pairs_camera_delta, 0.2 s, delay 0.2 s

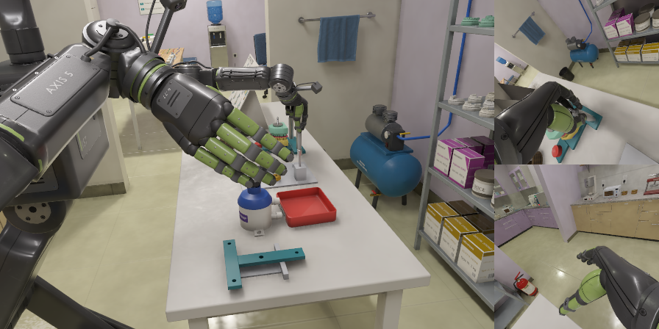R 18 -28 474, 74 45 50, 36 36 -86, 96, tips 15 -12 123, 21 106 124, 4 106 125, -13 107 122, -28 104 102. L 174 -123 1239, 7 88 46, -46 44 -77, 8, tips 21 -35 124, 21 -60 125, 1 -57 124, -10 -42 62, -21 -40 56. Base. Camera 497, -6 -91 -41

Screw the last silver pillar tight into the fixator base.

R: position x=+0 y=+0 z=+0 rotation rx=+0.1 ry=+0.0 rz=-0.1 thumb thumb_x=+0 thumb_y=+0 thumb_z=+0 index index_x=+0 index_y=+0 index_z=+0 ring ring_x=+0 ring_y=+0 ring_z=+0 | L: position x=+0 y=+0 z=+0 grip=-8 thumb thumb_x=-8 thumb_y=-11 thumb_z=-3 index index_x=-2 index_y=+13 index_z=-4 middle middle_x=+4 middle_y=+5 middle_z=-3 ring ring_x=+0 ring_y=+0 ring_z=-1 little little_x=+0 little_y=+0 little_z=+0 | base forward=+0 left=+0 turn_left=+0.0
